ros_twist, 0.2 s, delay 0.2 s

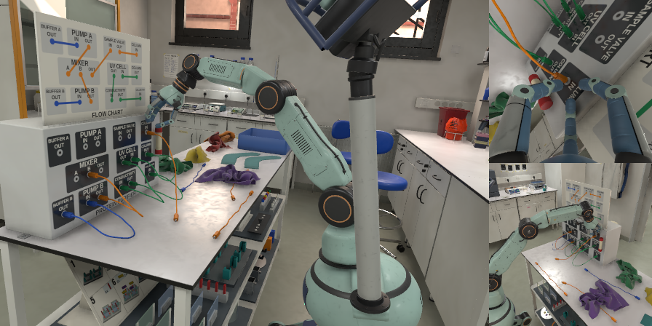R 669 -109 278, 54 22 -81, 80 17 58, 31, tips 0 -22 146, 21 12 147, -22 13 147. Base. Camera 10 928 455, 27 -93 -25, -95 -29 8

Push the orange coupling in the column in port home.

twist: {linear: {x: -0.022, y: -0.006, z: 0.000}, angular: {x: 0.96, y: -0.40, z: -0.46}}
gripper: {position: 0.032}
thumb: {thumb_x: 0.000, thumb_y: -0.005, thumb_z: 0.006}
index: {index_x: 0.000, index_y: 0.000, index_z: 0.000}
middle: {middle_x: 0.016, middle_y: -0.023, middle_z: -0.005}
cmd_vel: {linear: {x: 0.000, y: 0.000}, angular: {z: 0.00}}
